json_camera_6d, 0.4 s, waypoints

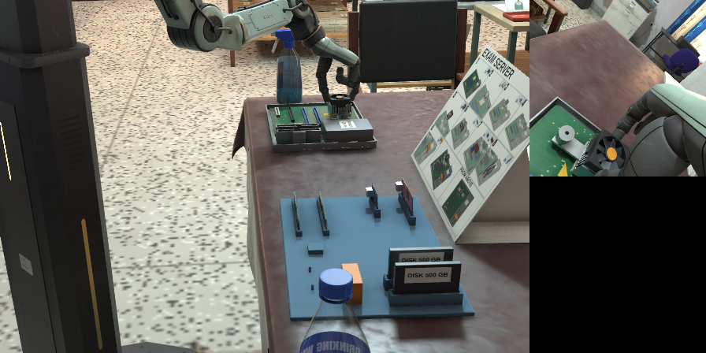R 200 -214 1862, 5 93 35, 100 -7 4, 30, tips 24 22 149, 25 86 150, 8 54 76, -14 51 67. Base. Camera 1398, -2 -92 -40
{"arm": {"position": [0.200, -0.214, 1.862], "rotation": [-0.061, -0.348, 0.935, 0.997, -0.066, 0.041], "gripper": 0.030, "thumb": [0.024, 0.022, 0.149], "index": [0.025, 0.086, 0.150], "middle": [0.008, 0.054, 0.076], "ring": [-0.014, 0.051, 0.067]}, "base": [0.000, 0.000, 0.000]}

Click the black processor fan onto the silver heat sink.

{"arm": {"position": [0.200, -0.212, 1.862], "rotation": [-0.066, -0.347, 0.935, 0.997, -0.068, 0.046], "gripper": 0.033, "thumb": [0.023, 0.018, 0.148], "index": [0.025, 0.091, 0.150], "middle": [0.008, 0.053, 0.077], "ring": [-0.014, 0.051, 0.067]}, "base": [0.000, 0.000, -0.001]}
